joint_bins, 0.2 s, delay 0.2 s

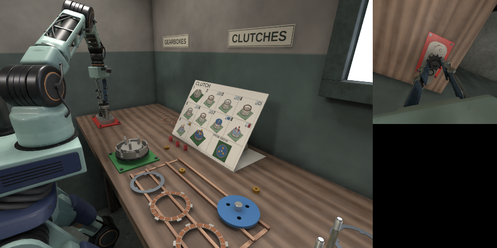R joints -54 52 21 63 -17 68 -55, 301 573 145, 0 0 -100, -77 -63 0, 37. Torso joints 353. Base. Camera 64 -641 417, 52 78 -35, 83 -56 0

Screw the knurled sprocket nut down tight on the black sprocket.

131 129 133 128 123 129 104 68 128 128 128 128
